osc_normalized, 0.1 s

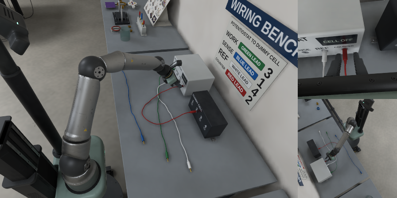R 613 363 78, 68 1 -74, 1 -100 0, 28. Base. Camera 222 -343 796, 19 64 -74, 97 -22 7

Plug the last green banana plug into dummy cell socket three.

[-0.078, -0.104, 0.046, 0.001, 0.010, -0.103, 0.50, 0.000, 0.000, 0.000]
